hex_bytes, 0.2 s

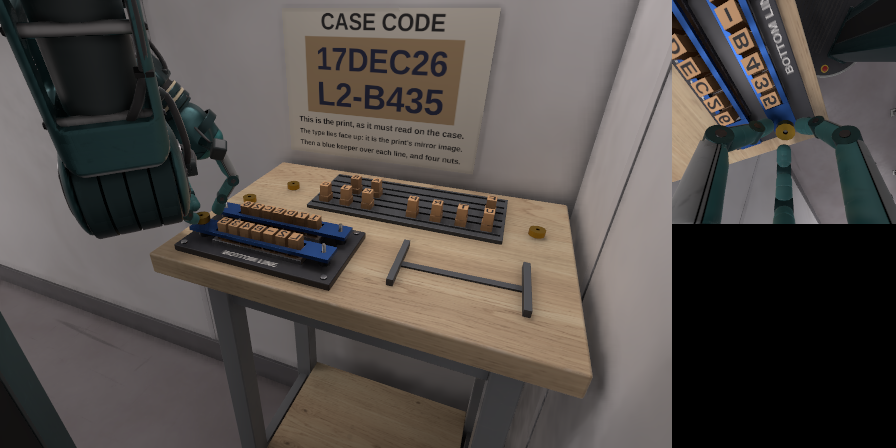R -217 292 567, 0 100 2, -97 0 -25, 31, tips 0 -23 152, 21 12 152, -21 12 152. Base. Camera 354, -1 50 87, 100 1 0

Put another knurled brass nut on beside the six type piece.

7767A77A681281B694C6E8007F3800800800800800800800800800800
